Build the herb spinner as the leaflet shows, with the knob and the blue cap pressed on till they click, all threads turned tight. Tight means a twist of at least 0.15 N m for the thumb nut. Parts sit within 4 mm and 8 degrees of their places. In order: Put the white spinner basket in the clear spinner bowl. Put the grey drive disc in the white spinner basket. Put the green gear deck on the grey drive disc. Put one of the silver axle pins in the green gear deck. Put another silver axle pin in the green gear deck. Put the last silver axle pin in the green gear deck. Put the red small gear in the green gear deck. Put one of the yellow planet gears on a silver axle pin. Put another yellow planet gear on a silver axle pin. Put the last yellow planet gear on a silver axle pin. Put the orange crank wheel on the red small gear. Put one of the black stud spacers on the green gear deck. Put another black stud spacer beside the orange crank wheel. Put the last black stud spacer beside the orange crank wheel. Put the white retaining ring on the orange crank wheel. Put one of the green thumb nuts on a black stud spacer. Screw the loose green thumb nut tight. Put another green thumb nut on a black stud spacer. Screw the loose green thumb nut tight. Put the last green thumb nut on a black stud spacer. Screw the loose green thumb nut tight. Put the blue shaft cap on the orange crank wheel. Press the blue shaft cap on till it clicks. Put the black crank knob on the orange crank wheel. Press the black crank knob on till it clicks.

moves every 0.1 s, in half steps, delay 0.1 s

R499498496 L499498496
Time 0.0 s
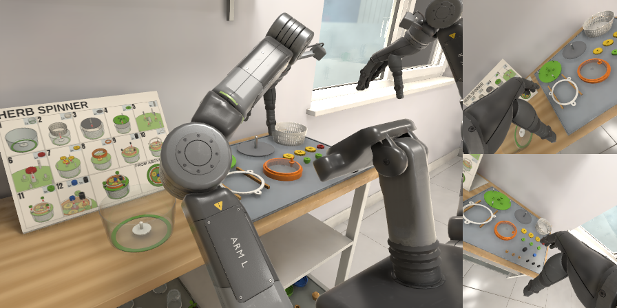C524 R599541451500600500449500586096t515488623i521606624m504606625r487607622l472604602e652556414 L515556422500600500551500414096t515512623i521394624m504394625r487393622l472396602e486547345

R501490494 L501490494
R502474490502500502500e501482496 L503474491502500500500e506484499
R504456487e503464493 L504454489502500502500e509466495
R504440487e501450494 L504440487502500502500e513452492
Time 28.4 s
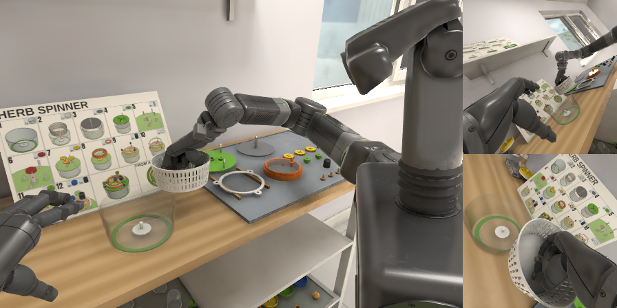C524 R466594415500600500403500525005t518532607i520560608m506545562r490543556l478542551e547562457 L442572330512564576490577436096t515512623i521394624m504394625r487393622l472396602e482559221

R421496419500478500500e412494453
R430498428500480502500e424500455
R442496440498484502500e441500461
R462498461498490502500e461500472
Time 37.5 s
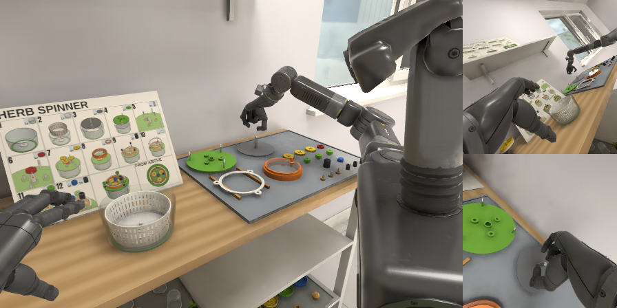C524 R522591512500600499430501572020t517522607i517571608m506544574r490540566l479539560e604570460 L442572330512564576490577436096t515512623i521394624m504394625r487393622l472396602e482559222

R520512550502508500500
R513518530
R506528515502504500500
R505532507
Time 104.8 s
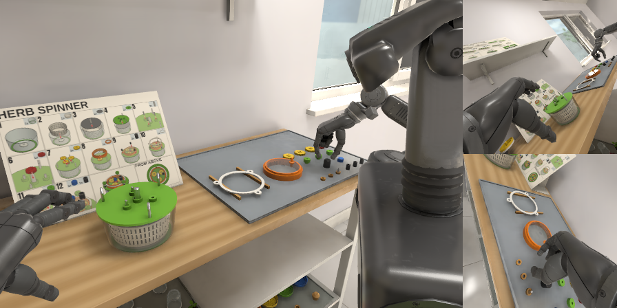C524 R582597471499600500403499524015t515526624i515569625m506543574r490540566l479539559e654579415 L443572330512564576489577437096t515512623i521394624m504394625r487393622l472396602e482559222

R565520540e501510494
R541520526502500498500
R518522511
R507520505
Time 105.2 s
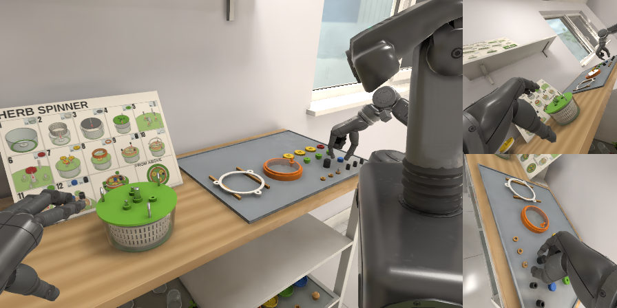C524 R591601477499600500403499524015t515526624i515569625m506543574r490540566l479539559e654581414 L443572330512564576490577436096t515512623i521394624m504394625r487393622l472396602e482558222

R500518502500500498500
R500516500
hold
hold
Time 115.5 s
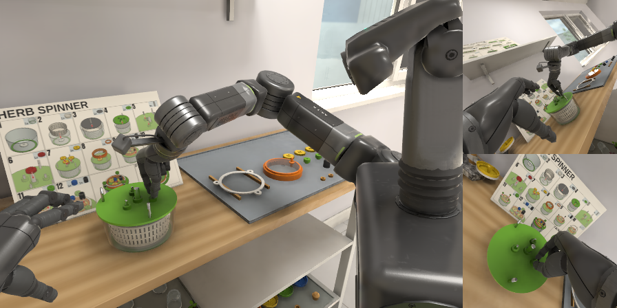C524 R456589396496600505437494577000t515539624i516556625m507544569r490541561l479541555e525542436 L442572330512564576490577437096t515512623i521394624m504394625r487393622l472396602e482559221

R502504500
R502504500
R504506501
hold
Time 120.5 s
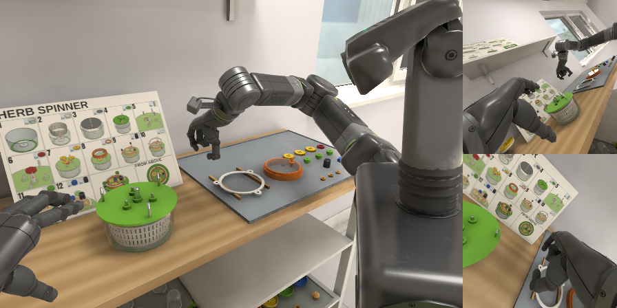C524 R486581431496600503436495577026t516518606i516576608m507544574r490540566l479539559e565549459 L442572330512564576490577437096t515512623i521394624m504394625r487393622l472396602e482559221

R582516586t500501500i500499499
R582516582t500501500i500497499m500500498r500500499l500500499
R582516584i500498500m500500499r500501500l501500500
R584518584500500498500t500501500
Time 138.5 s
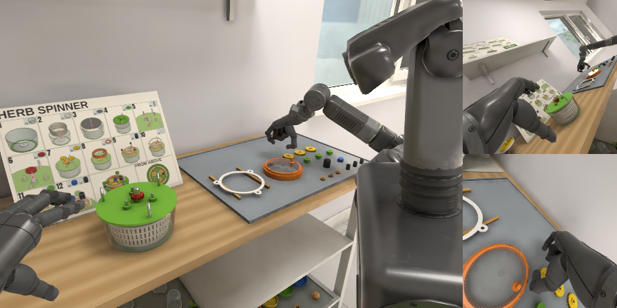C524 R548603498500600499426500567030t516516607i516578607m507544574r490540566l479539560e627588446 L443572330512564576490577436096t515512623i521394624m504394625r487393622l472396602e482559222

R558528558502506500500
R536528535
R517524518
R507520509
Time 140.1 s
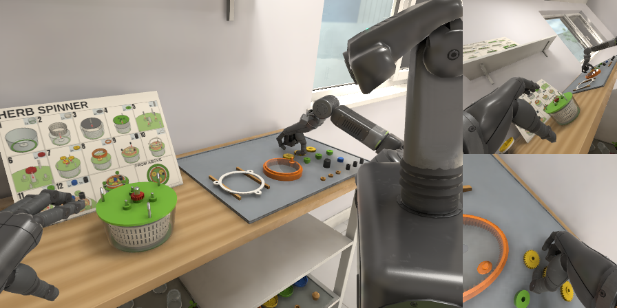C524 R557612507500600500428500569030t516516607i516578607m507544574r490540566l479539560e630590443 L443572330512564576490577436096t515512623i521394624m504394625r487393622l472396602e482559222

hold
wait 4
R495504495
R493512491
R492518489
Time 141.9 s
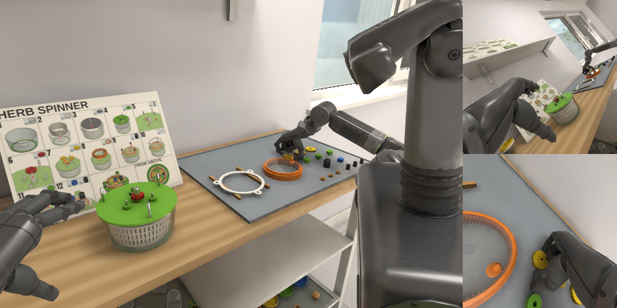C524 R555617505500600500428500569029t515516607i516578607m507544574r490540566l479539560e631591442 L443572330512564576490577437096t515512623i521394624m504394625r487393622l472396602e482559222

Rt501505500i501495500
Rt501503500i501495500
hold
Rt500497500i500500501
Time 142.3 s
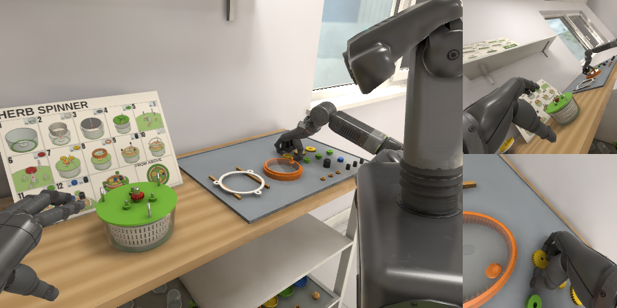C524 R555617506500600501428499569022t517522606i517573607m507544574r490540566l479539560e631591442 L443572330512564576490577436096t515512623i521394624m504394625r487393622l472396602e482559222

Rt499500499i500498499m500500499r500500499l500500499
Rt500504499i501495498m500500497r500500497l500500497
Rt500507499i501492498l501500497
Rm500500497r500500497
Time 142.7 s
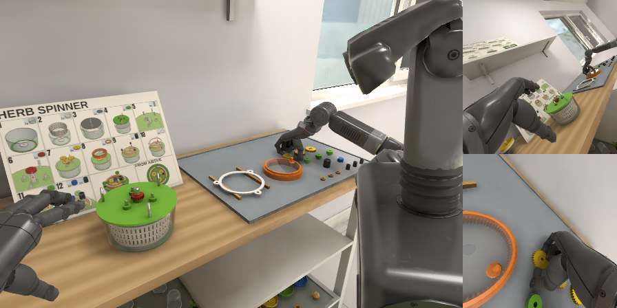C524 R555617505500600500428500569022t516521606i517572607m507544573r490540565l479539558e631591442 L443572330512564576490577436096t515512623i521394624m504394625r487393622l472396602e482559222

R500490498t501507499i501493499m500500497r500500497l501501497
R500476498t501508498i501492498m500500497r500500497
R497458496m500500497r500500497l500500498
R493448491m500500497r500500497l500500498
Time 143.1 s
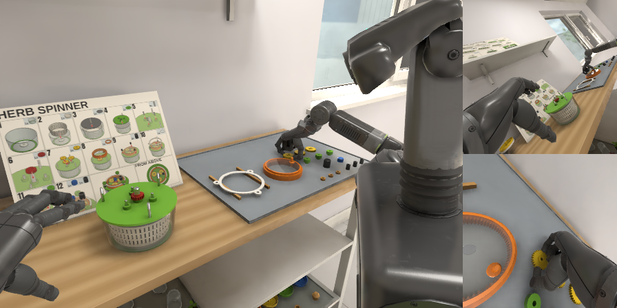C524 R555616505500600500428500569021t517522606i517571608m507544569r490540561l479540555e631591442 L443572330512564576490577436096t515512623i521394624m504394625r487393622l472396602e482559222

R485450482
R475458471m500500497r500501498l500501498
R458466454e482494515
R437472431
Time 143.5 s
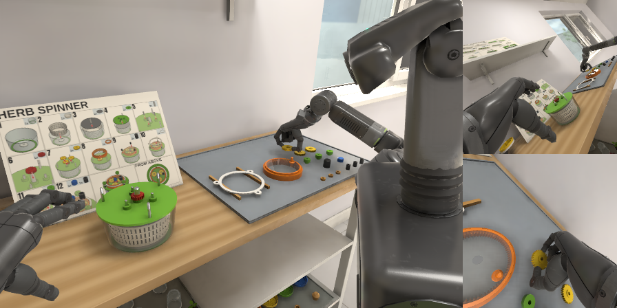C524 R552607502500600500428500569021t517522606i517571608m507544565r491540558l479540552e629588445 L443572330512564576490577436096t515512623i521394624m504394625r487393622l472396602e482559222

R422474417500502500500m500501498r499501499l500501499
R417476410
R419474411
R419474411r500502499
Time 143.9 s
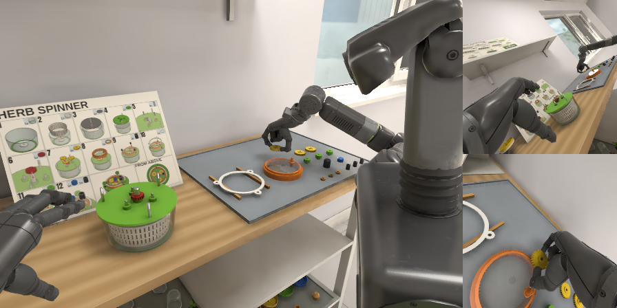C524 R536601485500600501429500570021t517522606i517571608m507545562r490541557l478541551e622583451 L443572330512564576490577436096t515512623i521394624m504394625r487393622l472396602e482559222

R420474413498500500500
R419476411
R419476411
R419476411
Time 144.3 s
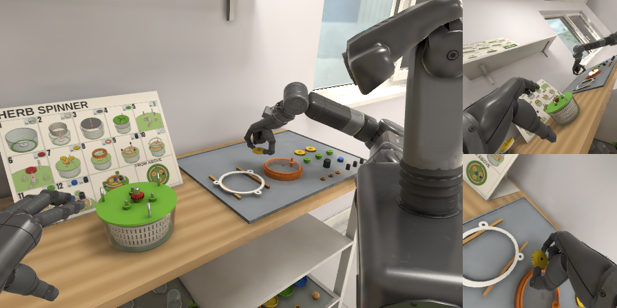C524 R519596468500600500429500570021t517522606i517571608m507545562r490543556l478542551e609574458 L442572330512564576490577436096t515512623i521394624m504394625r487393622l472396602e482559222

R419476411
R421476411e400438520 Le500500498
R423476411e394434510
R421474409e387434501
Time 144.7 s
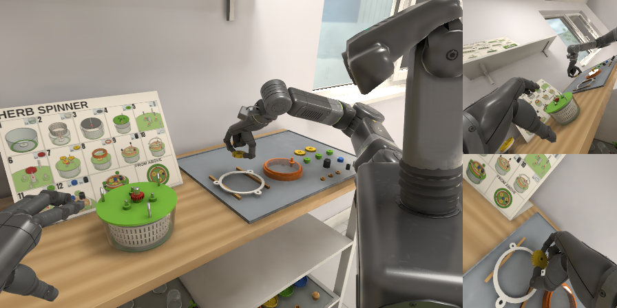C524 R505593452500600500429500570021t517522606i517571608m507545562r490543556l478542551e594565462 L442572330512564576490576436096t515512623i521394624m504394625r487393622l472396602e482559222

R423480409e385438492
R423478409
R425478408500502502500
R425482408
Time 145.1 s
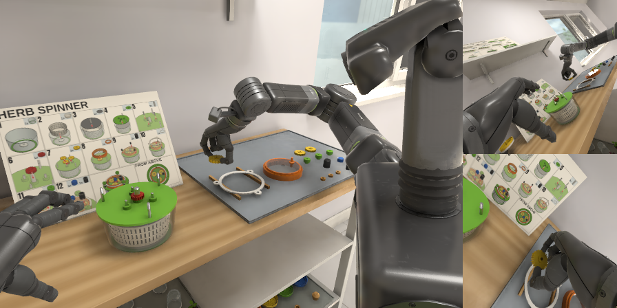C524 R487588432500600500429500570021t517522606i517571608m507545562r490543556l478542551e566550460 L442572330512564576490577436096t515512623i521394624m504394625r487393622l472396602e482559221

R425484408e388456455
R425486408e392460446
R425488406e395462435
R425494406498500500500
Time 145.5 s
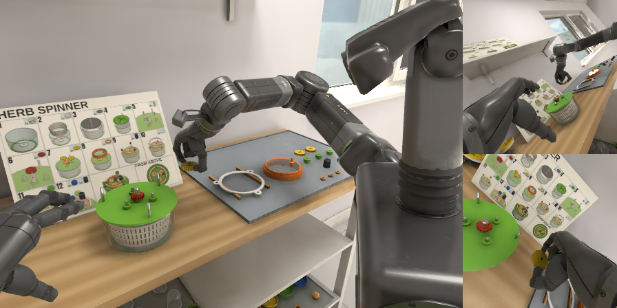C524 R473586416500600500429500571021t517522606i517571608m507545562r490543556l478542551e549543453 L442572330512564576490577436096t515512623i521394624m504394625r487393622l472396602e482559221

R432500417
R445504434
R465510457
R482512476
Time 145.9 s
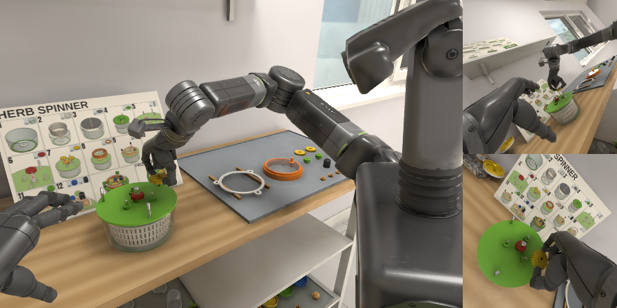C524 R457586398501600500429501571021t517522606i517571608m507545562r490543556l478542551e529540438 L442573330512564576490577437096t515512623i521394624m504394625r487393622l472396602e482559221

R495514491
R500512498
R502510502
hold
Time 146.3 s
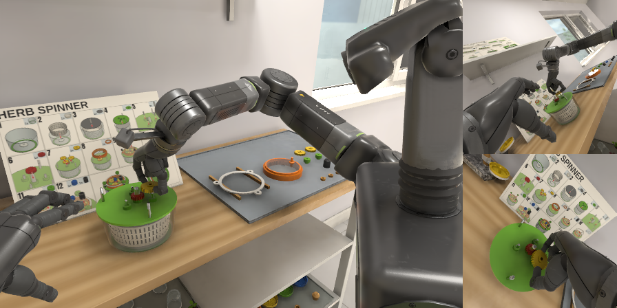C524 R456589396500600500429500571021t517522606i517571608m507545562r490543556l478542551e527541437 L442572330512564576490577437096t515512623i521394624m504394625r487393622l472396602e482559221

hold
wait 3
R504498501
R507498503
hold
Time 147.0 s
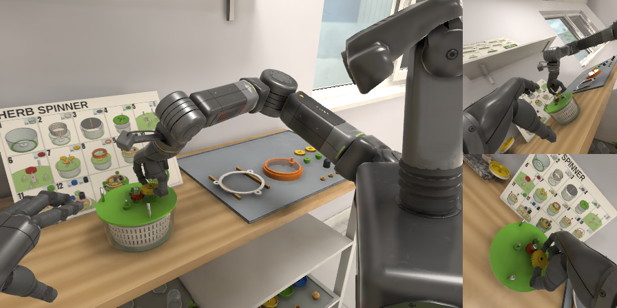C524 R456589396500600500429500571021t517522606i517571608m507545562r490543556l478542551e527541438 L442572330512564576490577437096t515512623i521394624m504394625r487393622l472396602e482559221

hold
R502498502
hold
Rt499508498i502491497
hold
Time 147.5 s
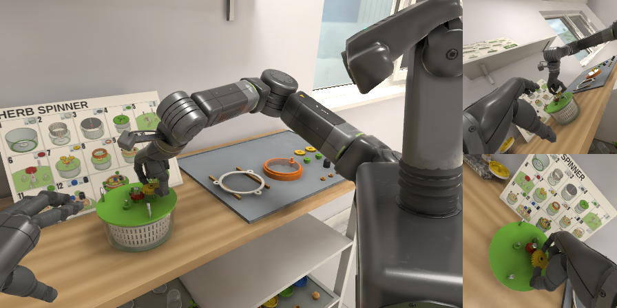C524 R456589396500600500429500571021t517522606i517571608m507545562r490543556l478542551e527541438 L442572330512564576490577437096t515512623i521394624m504394625r487393622l472396602e482559221

hold
hold
R502500502
R500504502
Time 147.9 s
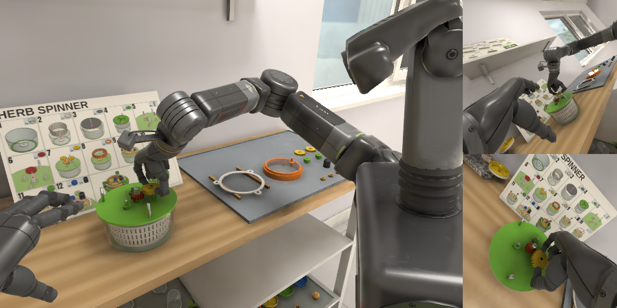C524 R456589396500600500429500571021t516522607i518571608m507545562r490543556l478542551e527541438 L442572330512564576490577437096t515512623i521394624m504394625r487393622l472396602e482559221

R501508504e500500500
R503510504e500498498
R502508502
R502508502
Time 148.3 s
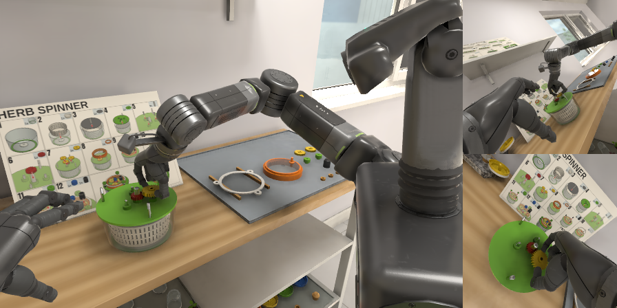C524 R456591397500600500429500571021t516522607i518571608m507545562r490543556l478542551e527541438 L442573330512564576490577437096t515512623i521394624m504394625r487393622l472396602e482559221

R502506500
R504510501
R502510502
R502510502
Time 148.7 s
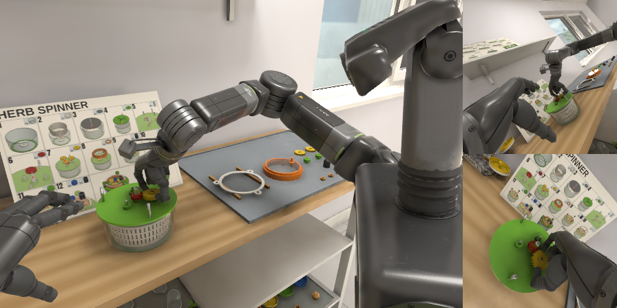C524 R456594397500600500429500571021t516522607i518571608m507545562r490543556l478542551e527542438 L442572330512564576490577437096t515512623i521394624m504394625r487393622l472396602e482560221

hold
R502498502
hold
hold
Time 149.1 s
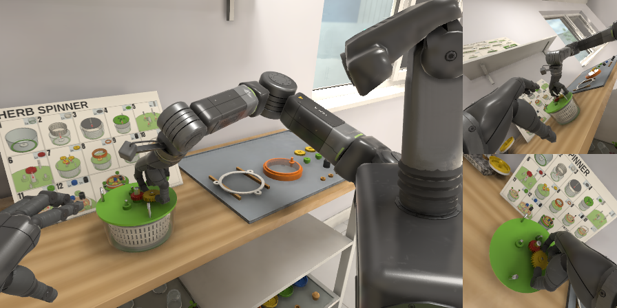C524 R456594397500600500429500571021t516522607i518571608m507545562r490543556l478542551e527543438 L442572330512564576490577437096t515512623i521394624m504394625r487393622l472396602e482560221

hold
hold
hold
Rt502508498
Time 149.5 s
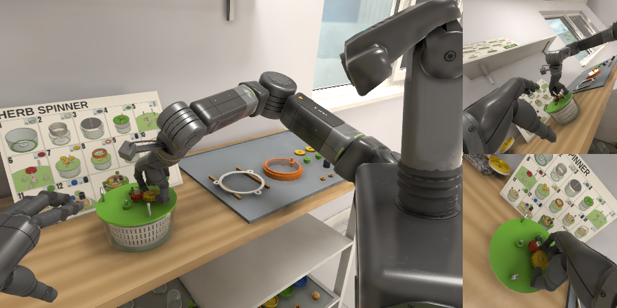C524 R456594397500600500429500571021t516522607i518571608m507545562r490543556l478542551e527543438 L442572330512564576490577437096t515512623i521394624m504394625r487393622l472396602e482560221

Rt501504499i500496499
R504496499t499500500i500499500
Rt499499500i500501500
Rt499498500i500502500
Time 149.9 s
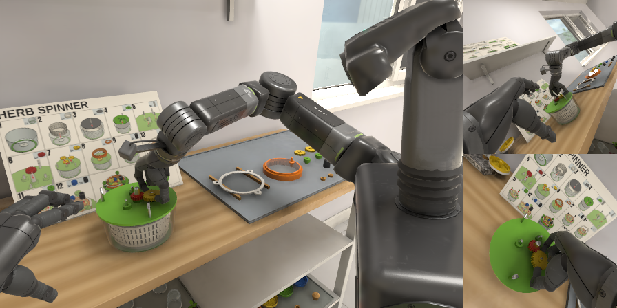C524 R456594396500600500429500571022t516522607i517572608m507545562r490543556l478542551e527543438 L442572330512564576490577437096t515512623i521394624m504394625r487393622l472396602e482560221

Rt500497500i500502500
R502496502t498497500i500503500
Rt499496500i499505499m500499504r500500503l500500502
R502494502t500497500m500498507r500499504l500499503
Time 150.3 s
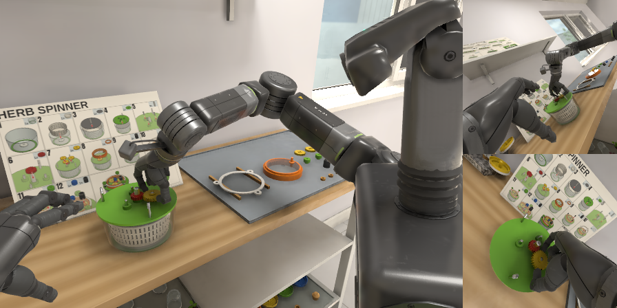C524 R456594396500600500429500571027t515518607i517575608m507545562r490543556l478542551e527543438 L442572330512564576490577437096t515512623i521394624m504394625r487393622l472396602e482560221

R502482502i499502500m500499509r500497505l501498506
R502460502r500498505
R502444502t501500500m499500504r500500504l500500503
R505436503m499500503r500501503l500500502
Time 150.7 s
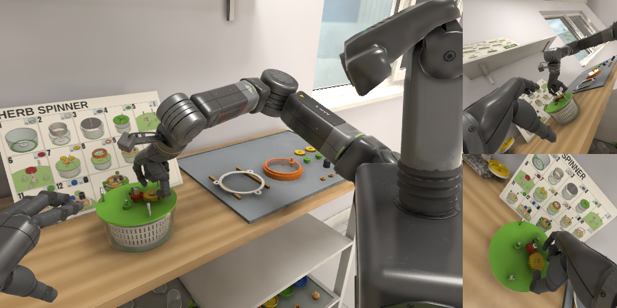C524 R456589397500600500429500571030t515516607i516578608m507543572r490540563l479540557e528541438 L442572330512564576490577437096t515512623i521394624m504394625r487393622l472396602e482560221

R509444507m500500502r500500502l500500502
R512462512
R522478527r500499501
R539488544l500499501e541498532
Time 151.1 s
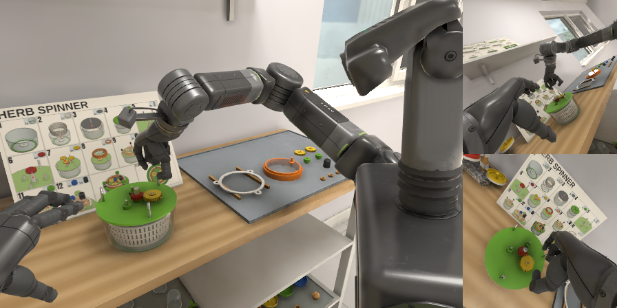C524 R458579399500600500429500571030t516516607i516578608m506543574r490540565l479540559e531537439 L442572330512564576490577437096t515512623i521394624m504394625r487393622l472396602e482560221

R557494564r500500501e564502549
R571498580
R576502587
R579506589
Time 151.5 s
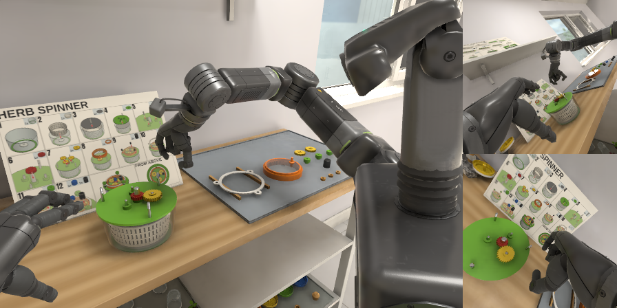C524 R469579411500600500429500571030t516516607i516578608m506543574r490540566l478539560e542538447 L442572330512564576490577437096t515512623i521394624m504394625r487393622l472396602e482560221

R577508589
R576510587e604538544
R576514587
R576516585
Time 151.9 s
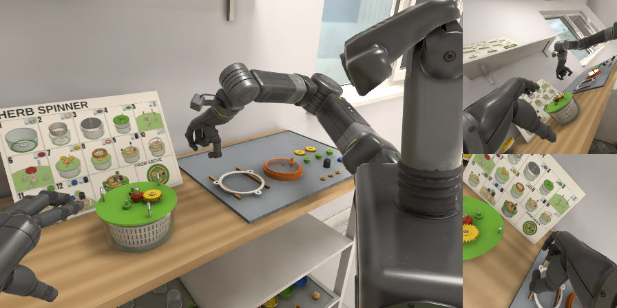C524 R484581429500600499429500571030t516516607i516578608m506543574r490540566l478539560e562546458 L442572330512564576490577437096t515512623i521394624m504394625r487393622l472396602e482560221

R578518587
R580518585
R580520583502498500500
R582522582
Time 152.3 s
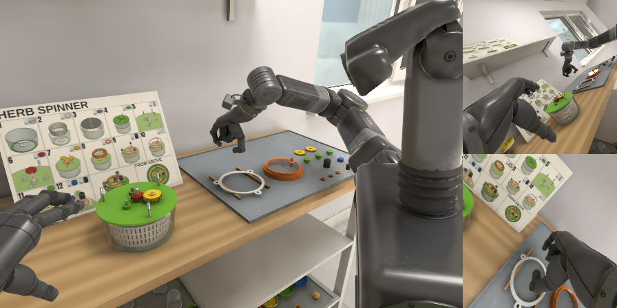C524 R500585446500600499429500571030t516516607i516578608m506543574r490540566l478539560e583558462 L442572330512564576490577437096t515512623i521394624m504394625r487393622l472396602e482560221

R579520581
R579520581
R581522580
R581522578e578558468
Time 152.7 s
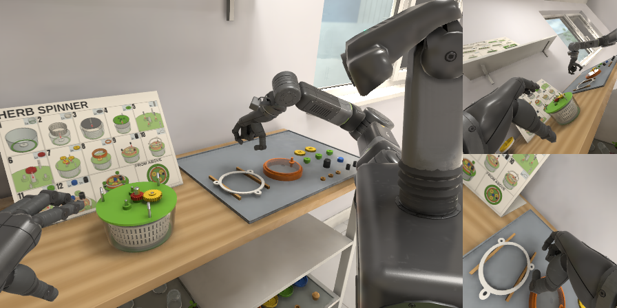C524 R516589463500600500429500570030t516516607i516578608m506543574r490540566l478539560e603570460 L442572330512564576490577437096t515512623i521394624m504394625r487393622l472396602e482560221

R581522580e568556467
R579522579e556550467
R581522580e551544466
R581522580e545538467
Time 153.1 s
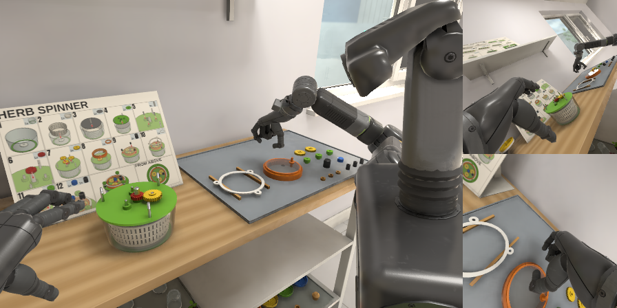C524 R532594479500600500429500570030t516516607i516578608m506543574r490540566l478539560e618581453 L442572330512564576490577436096t515512623i521394624m504394625r487393622l472396602e481560221

R581522580e536532470
R581522580e532524473
R581522580e523522478
R579522579502498500500e518514483
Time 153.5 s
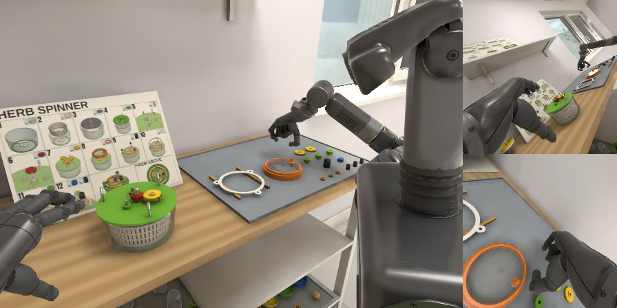C524 R549599496500600499429500570030t516516607i516578608m506543574r490540566l478539560e626588447 L443572330512564576490577437096t515512623i521394624m504394625r487393622l472396602e482560221

R579522579e512510488
R577522577e507506493
R565524565e503506495
R545524544e503506495
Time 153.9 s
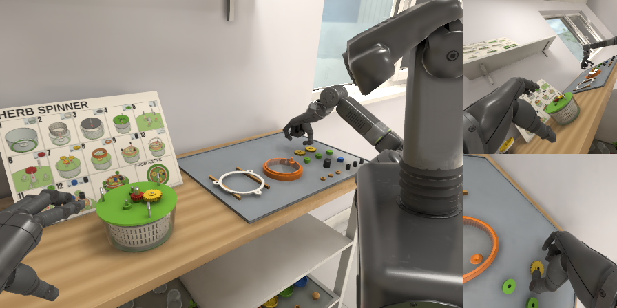C524 R564604512499600500428500569030t516516607i516578608m506543574r490540566l478539560e629591444 L443572330512564576490577436096t515512623i521394624m504394625r487393622l472396602e482560221

R524522523e503506495
R510520511e503506495
R505518503e502504498
R502518500e503506495
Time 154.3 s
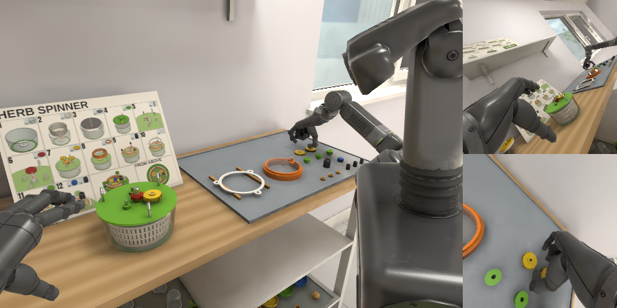C524 R569609517500600500428500569030t516516607i516578608m506543574r490540566l478539560e629592444 L443572330512564576490577436096t515512623i521394624m504394625r487393622l472396602e482560221

R500512498
hold
hold
hold
hold
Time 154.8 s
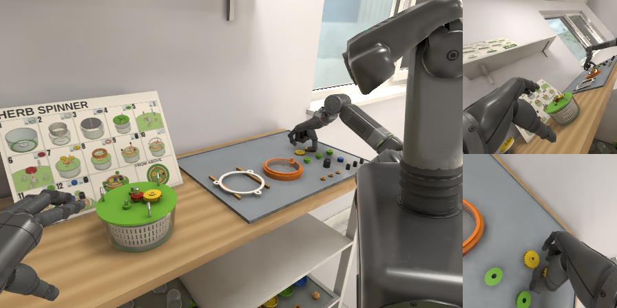C524 R569612517500600500428500569030t516516607i516578608m506543574r490540566l478539560e630593443 L443572330512564576490577436096t515512623i521394624m504394625r487393622l472396602e482560221

hold
hold
hold
R497496494
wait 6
R497504494
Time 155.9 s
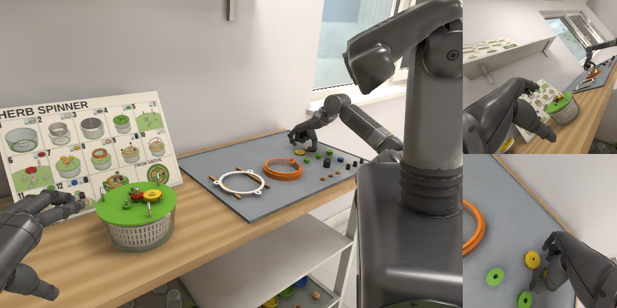C524 R569612516500600500428500569030t516516607i516578608m506543574r490540566l478539560e630593443 L443572330512564576490577436096t515512623i521394624m504394625r487393622l472396602e482560221

R493512491
R493520491
R493522491
R495520493
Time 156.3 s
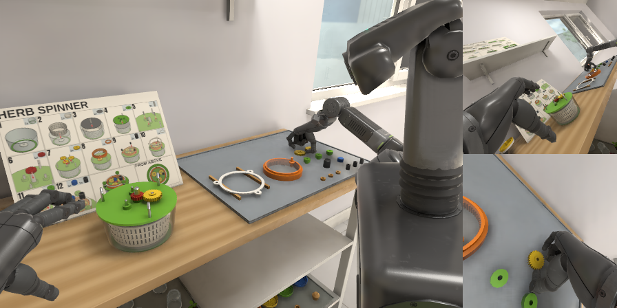C524 R568615515500600500428500569030t516516607i516578608m506543574r490540566l478539560e630593442 L443572330512564576490577436096t515512623i521394624m504394625r487393622l472396602e482560221

R497514496
hold
hold
hold
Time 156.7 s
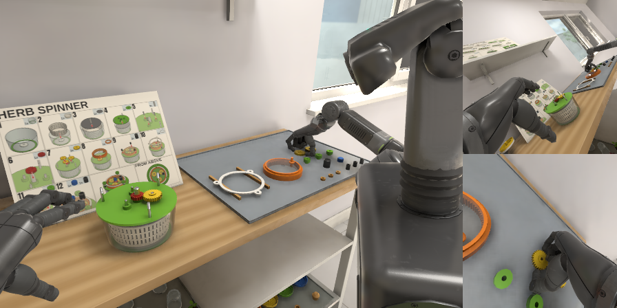C524 R567617514500600500428500569030t516516607i516578608m506543574r490540566l478539560e631594441 L443572330512564576490577437096t515512623i521394624m504394625r487393622l472396602e482560221

Rt500502500i500497500
Rt500505500i500495500
hold
R500502498t501505500i501495500
Ri501495500
Ri501495500
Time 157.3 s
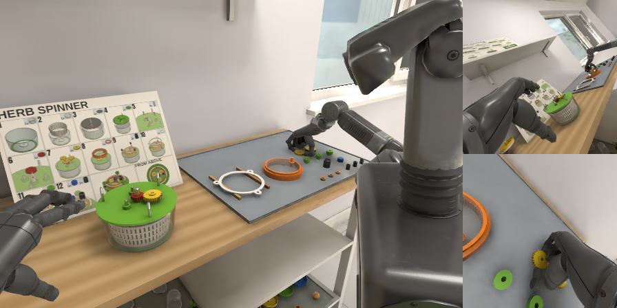C524 R567617515500600501428499569022t516521607i517573608m506543574r490540566l478539560e631594441 L443572330512564576490577436096t515512623i521394624m504394625r487393622l472396602e482560221

Rt500499500i500499500
Rt500502499i500497499m500500498r500500498l501501498
Rt501506498i501494498m500500497r500500497
Ri501493498m500500497r500500497l501500497
R502498500t501508498i501492498m500500497r500500497l501500497
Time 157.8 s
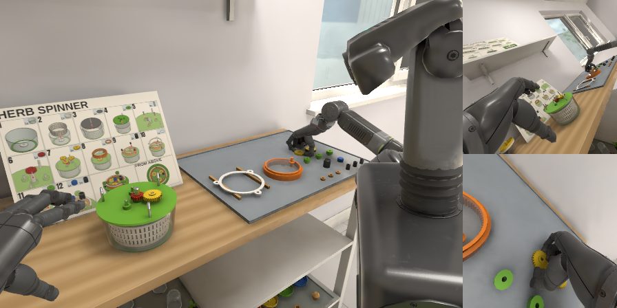C524 R567617515500600501428499569021t517522606i517571607m506543572r490540564l479540558e631594441 L443572330512564576490577436096t515512623i521394624m504394625r487393622l472396602e482560221

R500484498m500500497r500500497
R500468498m500500497r500500497l500500498
R495452495500498500500m500500497r500500497l500500498e490492512
R490448487t500507498m500500497l500500498e486492514
